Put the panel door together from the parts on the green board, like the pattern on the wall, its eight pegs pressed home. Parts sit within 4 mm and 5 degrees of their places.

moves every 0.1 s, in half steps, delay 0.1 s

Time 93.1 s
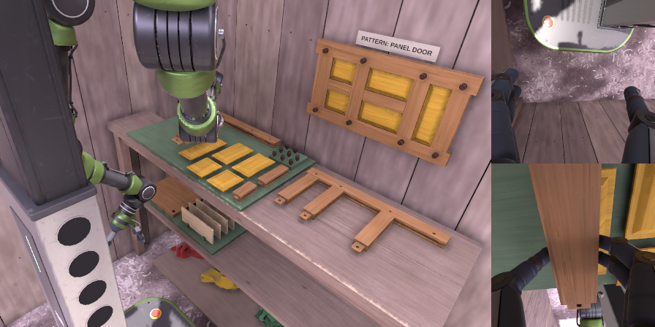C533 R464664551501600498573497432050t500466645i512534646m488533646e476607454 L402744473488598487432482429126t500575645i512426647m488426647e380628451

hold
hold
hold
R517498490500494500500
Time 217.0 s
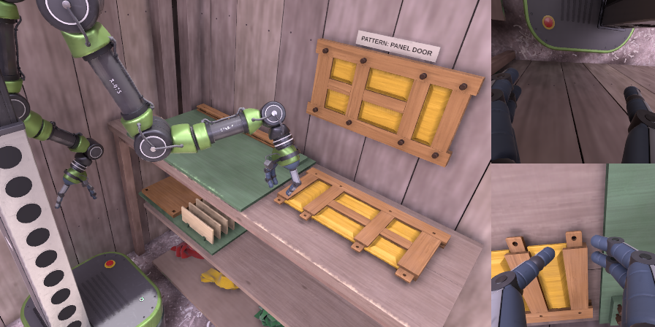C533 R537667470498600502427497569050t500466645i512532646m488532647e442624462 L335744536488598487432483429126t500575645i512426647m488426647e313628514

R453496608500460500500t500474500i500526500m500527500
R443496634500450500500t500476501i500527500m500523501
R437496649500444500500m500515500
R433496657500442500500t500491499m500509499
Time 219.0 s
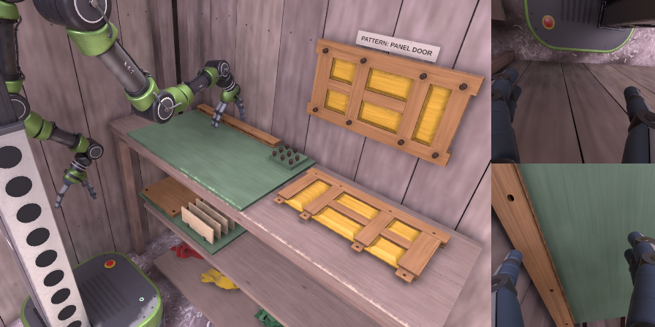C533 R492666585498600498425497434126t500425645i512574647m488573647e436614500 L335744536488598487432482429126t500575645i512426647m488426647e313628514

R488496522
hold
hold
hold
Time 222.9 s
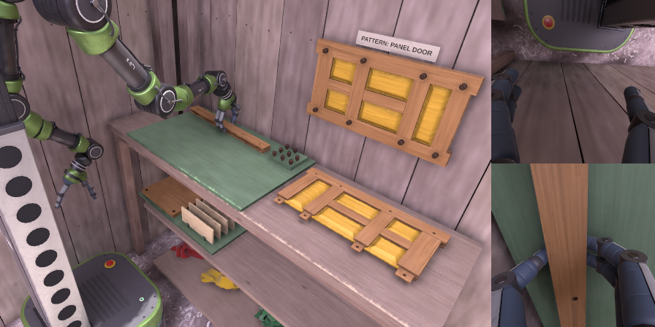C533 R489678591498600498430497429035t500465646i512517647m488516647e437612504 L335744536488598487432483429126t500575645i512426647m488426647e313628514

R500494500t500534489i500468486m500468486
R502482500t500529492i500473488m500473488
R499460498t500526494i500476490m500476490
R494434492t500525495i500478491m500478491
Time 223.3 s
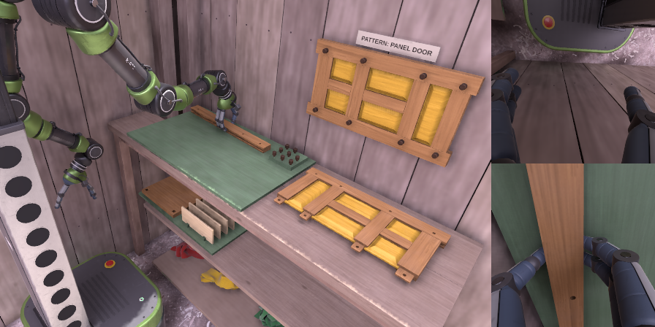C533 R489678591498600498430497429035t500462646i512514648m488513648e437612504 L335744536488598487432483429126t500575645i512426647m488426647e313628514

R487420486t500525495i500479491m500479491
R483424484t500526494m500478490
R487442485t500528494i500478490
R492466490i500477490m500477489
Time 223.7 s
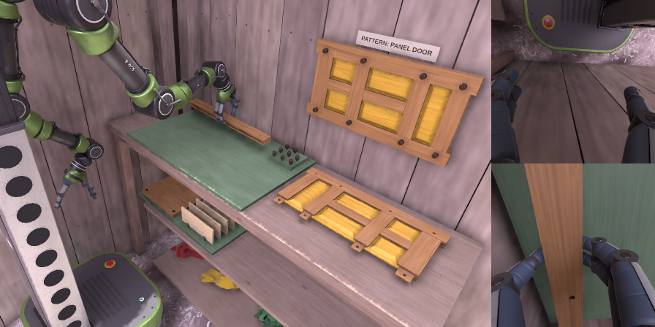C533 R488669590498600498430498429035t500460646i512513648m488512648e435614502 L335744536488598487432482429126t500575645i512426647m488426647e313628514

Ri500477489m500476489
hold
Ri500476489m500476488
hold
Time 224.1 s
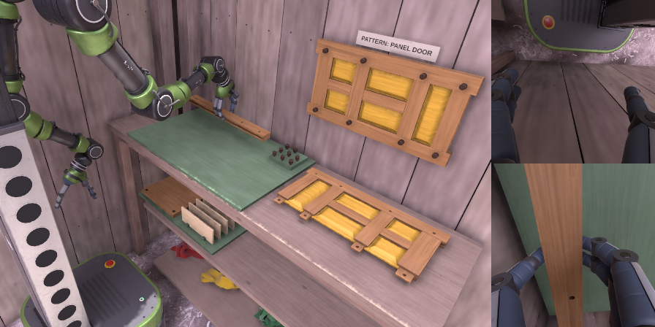C533 R487664589498600498430497429035t500460646i512513648m488511648e435614501 L335744536488598487432482429126t500575645i512426647m488426647e313628514

Rt500530493i500475488m500474487 B500499500
Rt500532492i500474487m500474486 B500490500
Ri500473486m500473486 B500476499
B501460499
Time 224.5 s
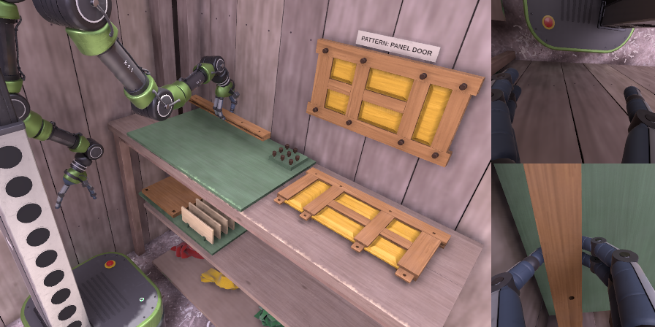C533 R487663589498600498430497429035t500460646i512512648m488511648e435614500 L335744536488598487432483429126t500575645i512426647m488426647e314628513

Rt500533492i500473486m500472485 B501451498
Rt500534491i500472485m500471484 B501449498
B501457498
Rt500535491i500471484 B501470499
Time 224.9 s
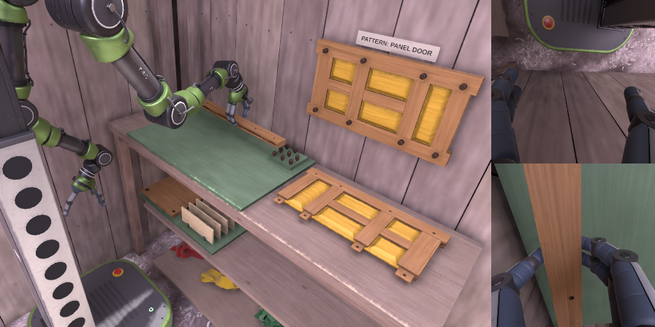C533 R503664574498600498430497429035t500459646i512512648m488511648e450614487 L350744522488598488432482429126t500575645i512426647m488426647e328628500

Rt500536491m500470483
Rt500537490i500470483m500469482
hold
Rt500539489i500468482m500468481
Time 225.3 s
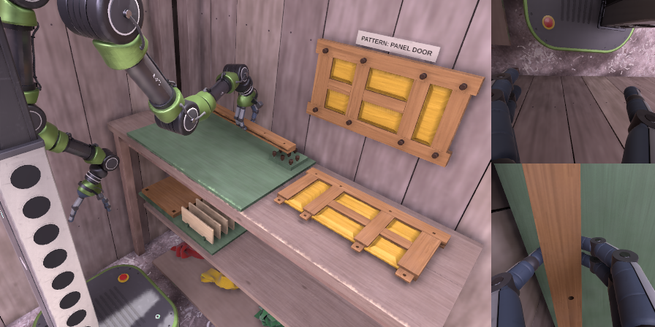C533 R508664569498600498429497429035t500459646i512511647m488510647e455614482 L356744517488598488432482429126t500575645i512426647m488426647e335628495

Rt500541487i500467480m500466479
hold
Ri500466480
Rt500542487m500465478
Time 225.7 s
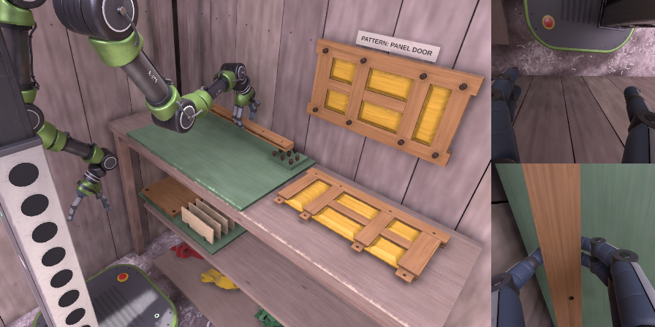C533 R508664569498600498430497429035t500459646i512511647m488510647e455614482 L355744517488598488432482429126t500575645i512426647m488426647e334628496

Rt500543487i500466479
Rm500465477
Ri500465478
Rt500544486m500464477
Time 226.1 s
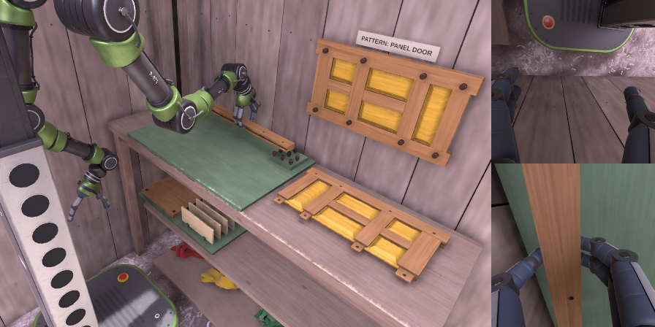C533 R508664569498600498429497429034t500459646i512511647m488510647e455614482 L355744517488598488432482429126t500575645i512426647m488426647e334628495

hold
hold
R501496480500508500500t500545485m500464476
R504496458500518500500
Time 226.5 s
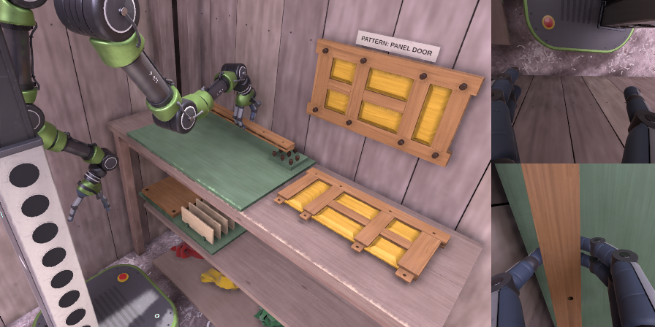C533 R508664569498600498430497429034t500459646i512510647m488509647e455614482 L355744517488598488432482429126t500575645i512426647m488426647e334628495

R509496420500536500500i500464477
R513496386500550500500
R516498358500562500500
R518498342500570500500
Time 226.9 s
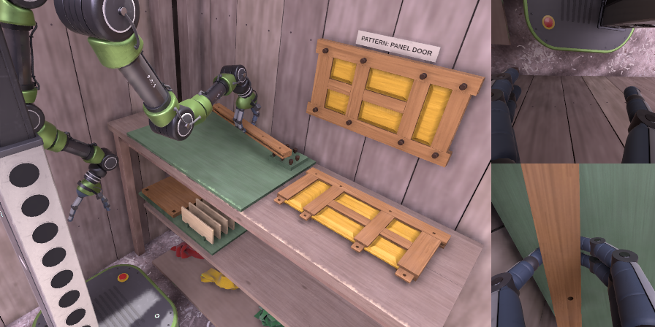C533 R509663559498600498419497441034t500459646i512510647m488509647e453618476 L355744517488598487432482429126t500575645i512426647m488426647e334628495

R520498334500574498500
R518498332500576500500
R520498332500576500500
R523496337499576498500
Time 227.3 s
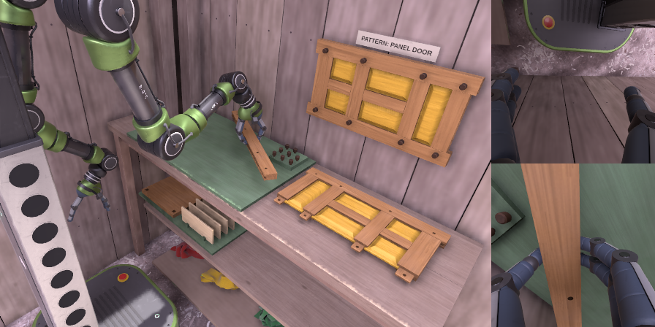C533 R512664537497600500404498471034t500459646i512510647m488509647e448625461 L355744517488598488432483429126t500575645i512426647m488426647e334628495

R527496348498576491500
R531498364496578483500
R537498383491578471500
R540498396486576464500
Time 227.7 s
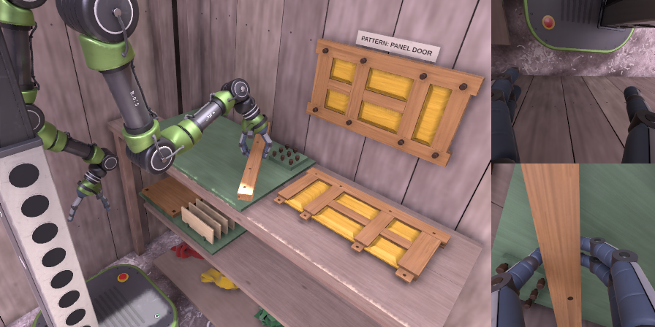C533 R516664510501600501402501518034t500459646i512510647m488509647e443629450 L355744517488598488432483429126t500575645i512426647m488426647e334628495

R544498406480576462500
R545498408477576466500
R549496407486578480500
R554496406499580498500
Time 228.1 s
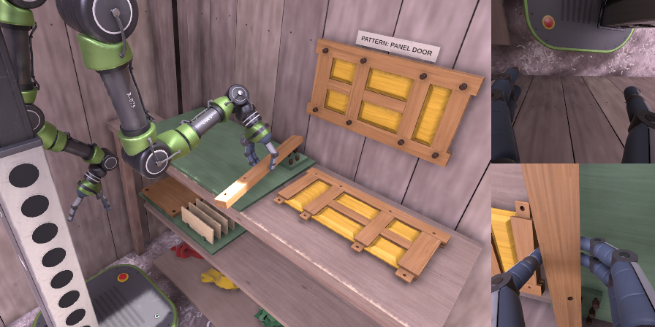C533 R523664493517598488420521556034t500459646i512510647m488509647e441629448 L355744517488598488432483429126t500575645i512426647m488426647e334628495

R554496406518578513500
R551496408532574522500
R546496412545566525500
R543494418556560524500
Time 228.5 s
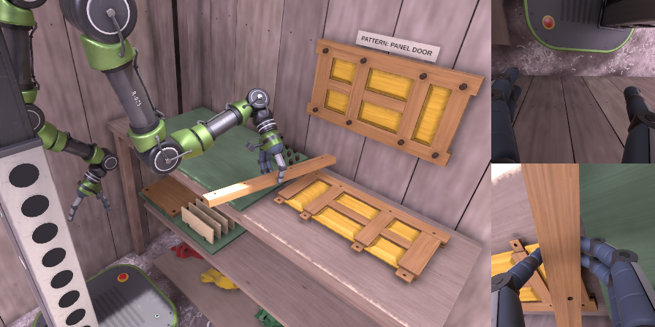C533 R532664478509599488450515585034t500459646i512510647m488509647e450627450 L355744517488598487432482429126t500575645i512426647m488426647e334628495

R541494424563554521500
R543494424566552516500
R550496420566554510500
R556498413563558505500
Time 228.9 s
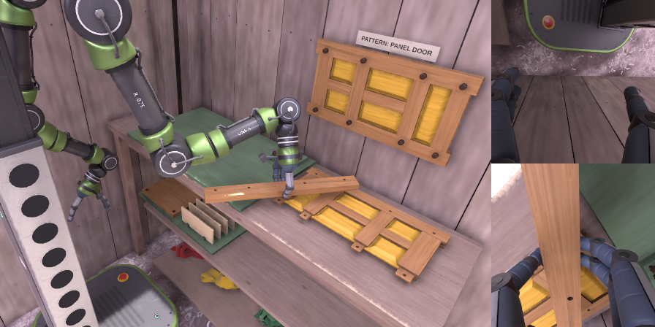C533 R538664467496598520480480596034t500458646i512510647m488509646e457626445 L355744517488598488432483429126t500575645i512426647m488426647e334628495

R567498403551564500500
R577496397538570497500
R584494393517574498500
R586496393498576500500
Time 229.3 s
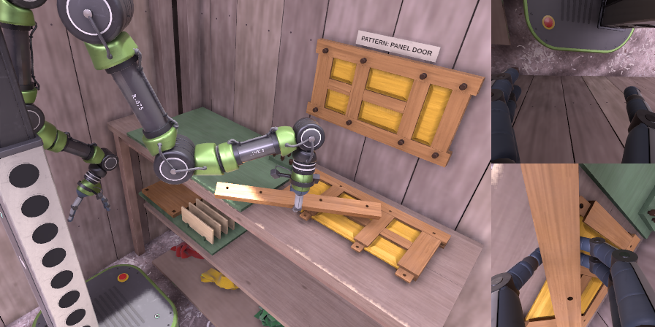C533 R549664453507587549512451586034t500458646i512510646m488509646e463625437 L355744517488598488432483429126t500575645i512426647m488426647e334628495

R585498397489574503500
R579502402486572505500
R565514417485560509500
R551528436480546514500
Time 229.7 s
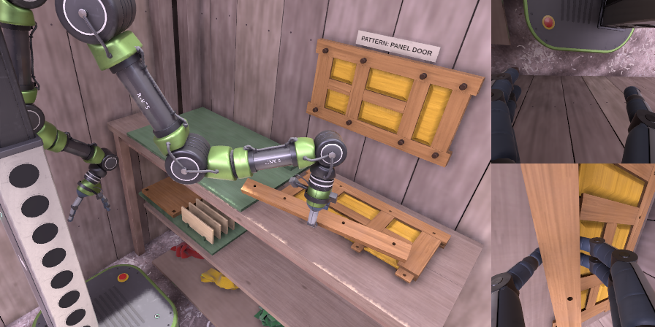C533 R564664436525588541546452575034t500458646i512510646m488509646e473620432 L356744517488598488432482429126t500575645i512426647m488426647e334628495

R530542462474528521500
R516550483469514525500
R505544497466506529500
R501532504466502529500
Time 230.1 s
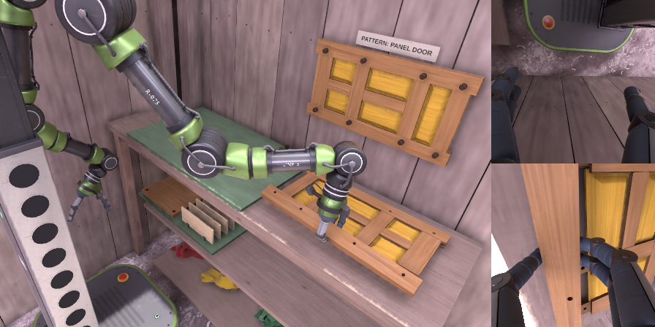C533 R570670427524593527564464568034t500458646i512510646m488509646e483614432 L356744517488598488432483429126t500575645i512426647m488426647e334628495

R499516504474500522500
hold
hold
R496496499
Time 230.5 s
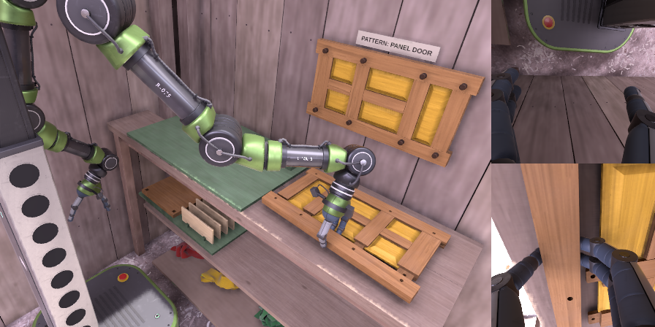C533 R571676427510599510569486571034t500458646i512510646m488509646e491608435 L356744517488598488432482429126t500575645i512426647m488426647e334628495

hold
hold
R496498501495496505500
R495502505489492510500
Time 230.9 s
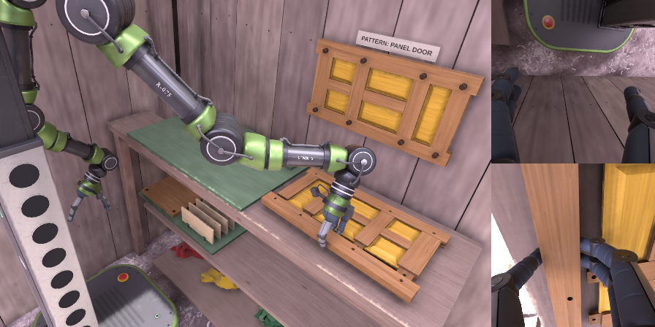C533 R571676427509599509569487571034t500458646i512510646m488509646e492607435 L355744517488598488432483429126t500575645i512426647m488426647e334628495

R493506504487492511500
R493510504487492511500
R495516505
R495522503
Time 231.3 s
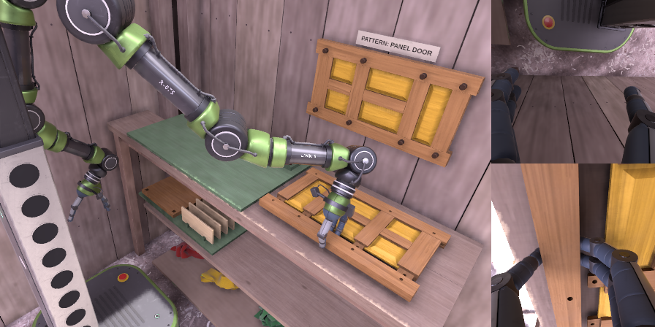C533 R570677428504600504567494574034t500458646i512510646m488509646e495605437 L356744517488598488432482429126t500575645i512426647m488426647e334628495

R498520501
R498516500
hold
R496504499t500535491i500472484m500472484
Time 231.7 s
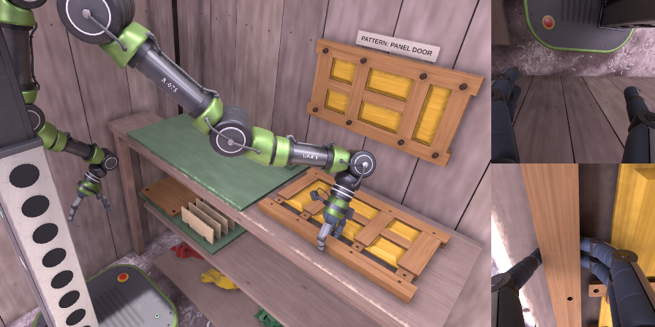C533 R570681428502600502566498575034t500458646i512510646m488509646e497603438 L356744517488598488432483429126t500575645i512426647m488426647e334628495

Rt500513499i500490496m500490496
Rt500499500i500501500m500501500
Rt500499500i500503500m500502500
Rt500498500i500504500m500504500
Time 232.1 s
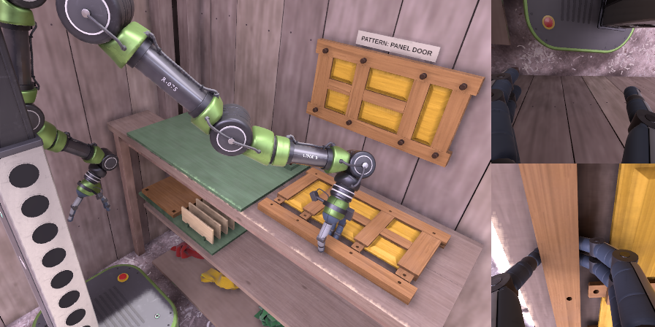C533 R570681428502600502566497575036t500456646i512510646m488509646e497602438 L355744517488598488432483429126t500575645i512426647m488426647e334628495

Rt500498500i500505500m500505500
Rt500495499i500516500m500517500
Rt500494499i500522500m500524500
Rt500494499i500517500m500518500
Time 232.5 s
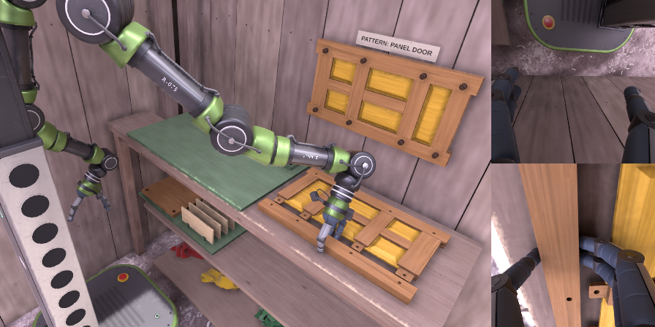C533 R570682428502600502566498575043t500454646i512515646m488514646e497602438 L355744517488598488432483429126t500575645i512426647m488426647e334628495

Rt500495499i500509500m500509500
Rt500497500
hold
Rt500501500
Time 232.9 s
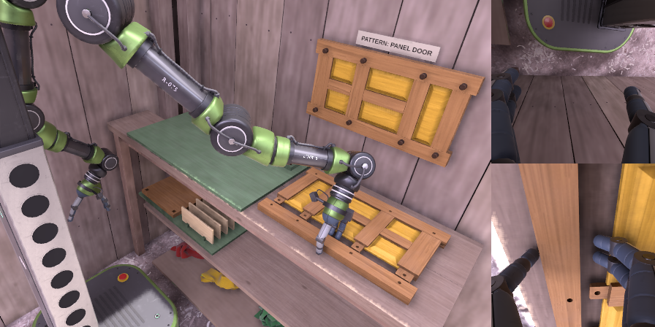C533 R570682428502600502566498575069t500447645i512534646m488532646e497602438 L355744517488598488432483429126t500575645i512426647m488426647e334628495

Rt500501500m500502500
Rt500502500
Rm500502501
Rt500502501
Rt500502501
hold
Rt500502500m500502500
hold
Rt500503500
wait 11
Rt500501500
Rm500502499
hold
hold
hold
hold
Rm500503501
hold
hold
hold
Rt500501501
Rm500502501
hold
hold
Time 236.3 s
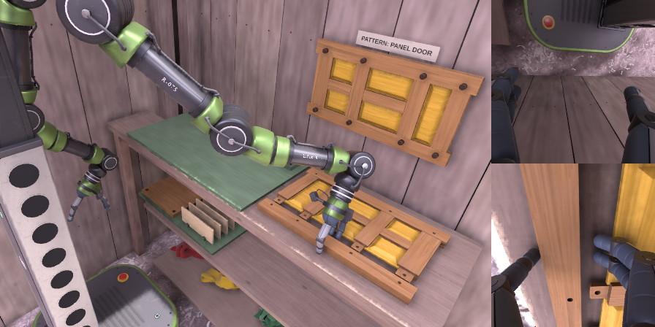C533 R570682428502600501566498575067t500450646i512534646m488534647e497602438 L355744517488598488432483429126t500575645i512426647m488426647e334628495

hold
hold
Rt500501499
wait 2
Rm500502500
Rt500501500
hold
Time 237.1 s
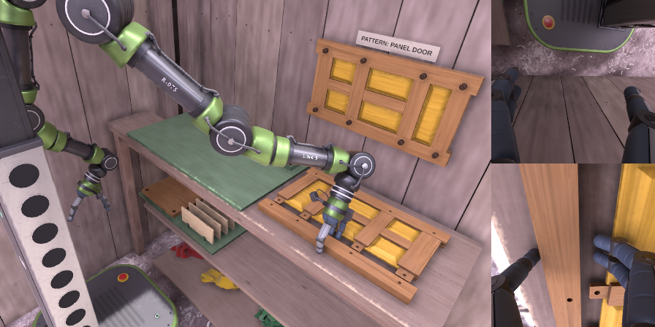C533 R570682428502600502566497575066t500451645i512534646m488533647e497602438 L355744517488598488432483429126t500575645i512426647m488426647e334628495

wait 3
R495496497507500496500m500502500
R494494492513500489500
R489490487521500480500t500501501
R486488482528500476500m500499500
R482486479534500471500
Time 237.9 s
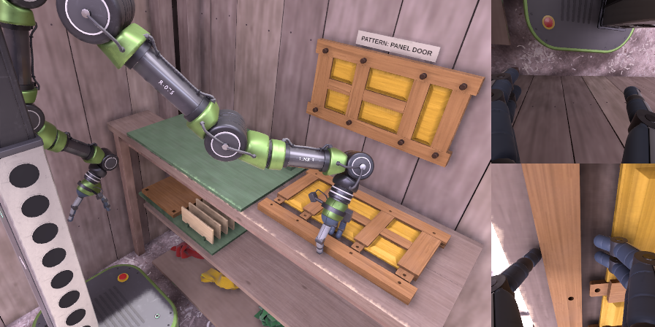C533 R570681428505600506566493575066t500451645i512534646m488535647e493606436 L356744517488598488432482429126t500575645i512426647m488426647e334628495

R482488479534500471500
R484490482532500471500t500497500
R489492487528498476500t500495500
R497494495521500482500t500494500
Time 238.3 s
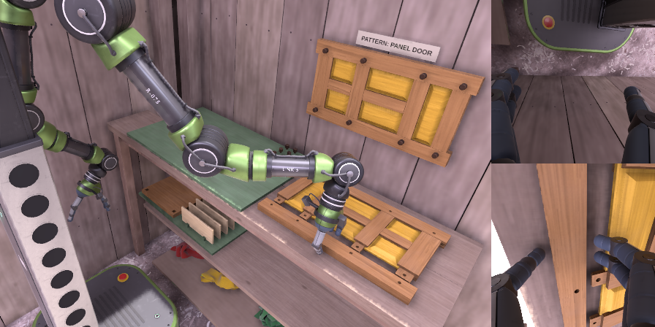C533 R568678425521595524563468571061t500456646i512534646m488534647e481615431 L355744517488598488432483429126t500575645i512426647m488426647e334628495

R503498505t500493500
R509500513t500492500
R510504517503500497500t500493499
R512506519
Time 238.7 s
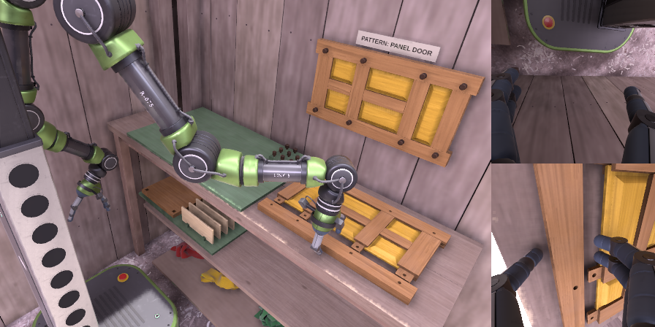C533 R568677425527591532560458568065t500452646i512534646m488534647e478617430 L355744517488598488432483429126t500575645i512426647m488426647e334628495

R512506519
R510508517t500501501
R509508515t500503501
R507508512t500504501
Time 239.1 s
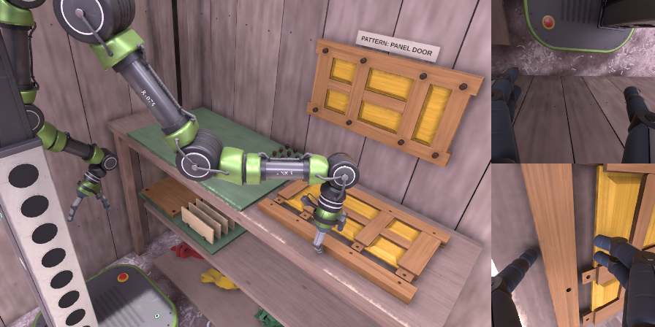C533 R570677427528591531560458568071t500446644i512534646m488534647e479616431 L355744517488598488432483429126t500575645i512426647m488426647e334628495

R505508512t500505501
R503508511t500506501
Rt500506501
R502506511t500506501
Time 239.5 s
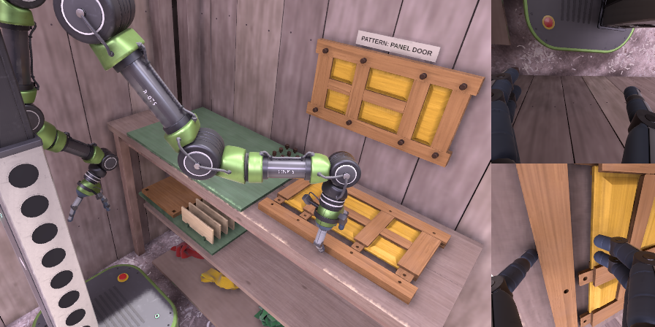C533 R571677429528591531560459568070t500447645i512534646m488534647e480616431 L355744517488598488432483429126t500575645i512426647m488426647e334628495

Rt500505501
R502506507t500505501
hold
R503506503
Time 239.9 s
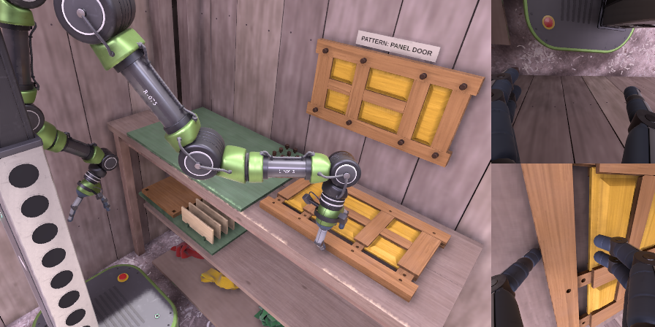C533 R571677430528591531560458568066t500451646i512534646m488534647e480616431 L355744517488598488432483429126t500575645i512426647m488426647e334628495

R505504503
R506504501
R506504501t500501500
R505504503
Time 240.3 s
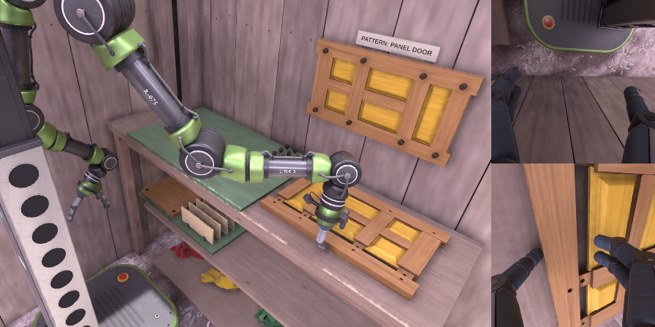C533 R572677430528591532560458568064t500453646i512534646m488534647e481615431 L355744517488598488432483429126t500575645i512426647m488426647e334628495

hold
R504504507t500499500
R504504509
R507504512
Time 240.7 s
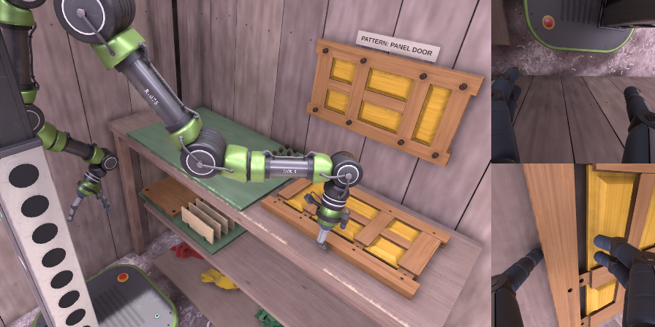C533 R572677430528591532560458568064t500453646i512534646m488534647e482615431 L355744517488598488432483429126t500575645i512426647m488426647e334628495

R509504513t500500501
R513504515
R514504518
R515506516
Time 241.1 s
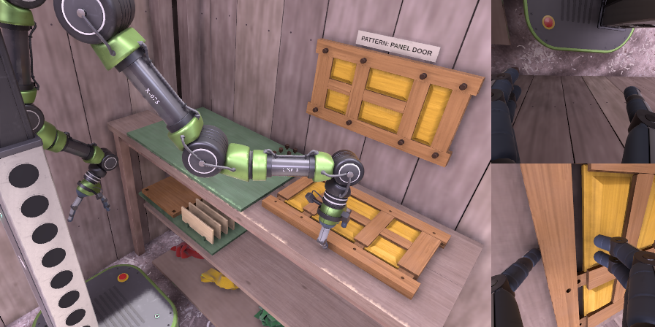C533 R573677431528591531560458568067t500450646i512534646m488534647e483614432 L355744517488598488432483429126t500575645i512426647m488426647e334628495

R511506513
Rt500503500
Rt500504500
R499500504502498499500
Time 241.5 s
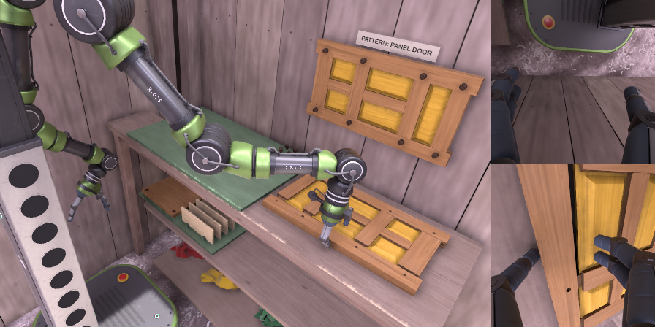C533 R575677433528591531560458568068t500449646i512534646m488534647e485613432 L355744517488598488432483429126t500575645i512426647m488426647e334628495

R496490501500500498500
R492478498493502496500
R491466496485506492500
R491460496477508494500
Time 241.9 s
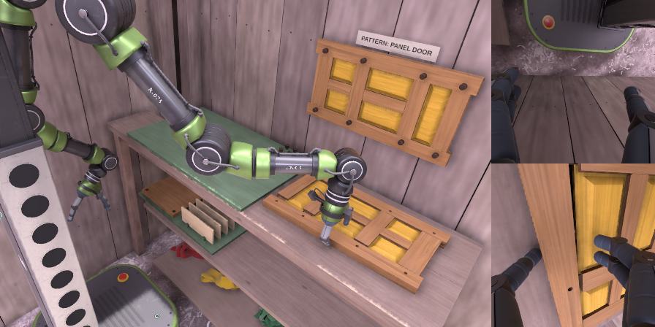C533 R575676433528591531560459568065t500452646i512534646m488534647e484614433 L356744517488598488432482429126t500575645i512426647m488426647e334628495

R490460498470508497500
R492460498465508500500
R494464499465508500500t500502500
R494470499471506499500t500504500
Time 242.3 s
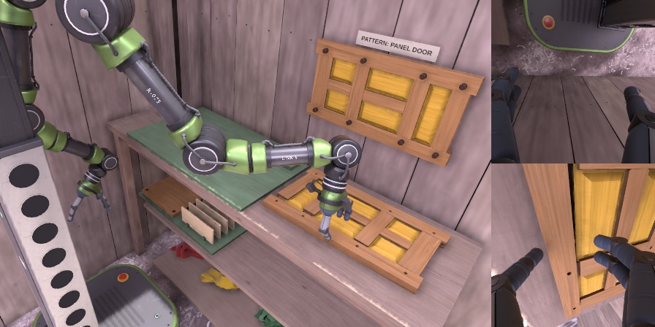C533 R574670432531594516562467572064t500453646i512534646m488534647e481615436 L355744517488598488432483429126t500575645i512426647m488426647e334628495

R496478499478504497500t500506500
R496486499t500507500
Rt500507500
R496496499t500507500
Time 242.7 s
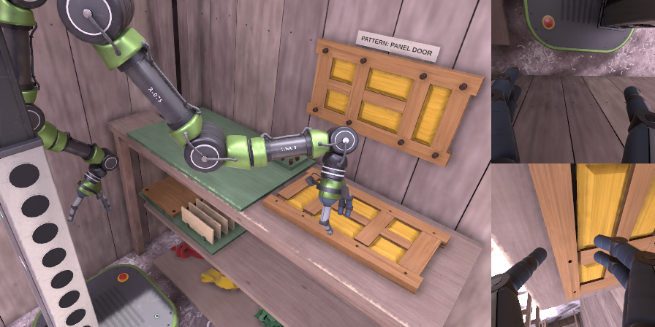C533 R574666432532595502564477574058t500459646i512534646m488534647e481615439 L356744517488598488432482429126t500575645i512426647m488426647e334628495

hold
hold
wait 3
R495498503
hold
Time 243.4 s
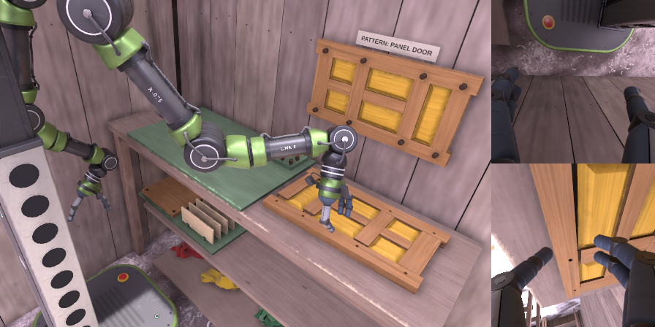C533 R574666432532595501564477574052t500465646i512534646m488534647e481616439 L355744517488598488432483429126t500575645i512426647m488426647e334628495

hold
hold
hold
R488498507500492502500t500505500i500495500m500495500
R480498516499480504500
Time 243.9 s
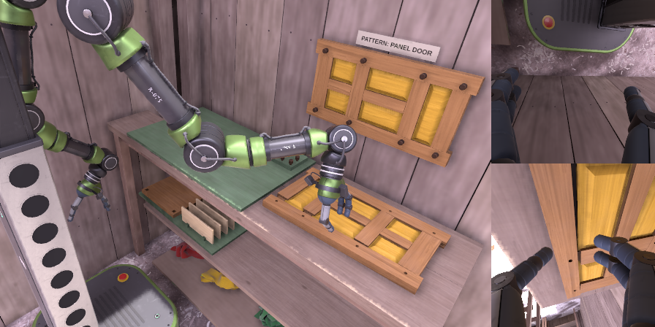C533 R573666432532595501564477574052t500465646i512534646m488534647e481616439 L356744517488598488432483429126t500575645i512426647m488426647e334628495

R465498533498460508500t500505500m500495500
R452498546497442512500t500504499m500497499
R443498558497428514500t500512497i500491499m500491498
R435500564494420515500t500501500i500498500m500499500
